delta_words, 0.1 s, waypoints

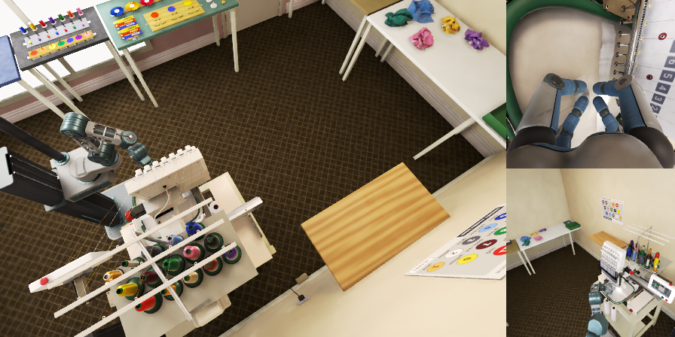R -469 1300 391, 38 72 -58, -34 -47 -81, 22, tips 0 -22 155, 18 0 154, 0 19 154, -18 0 154. Base. Camera 1338, 1 93 38, 100 -1 0

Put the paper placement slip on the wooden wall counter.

R right 0 tipaway 0 open 5t500498501i504500502m500504502r496500502 B500500500
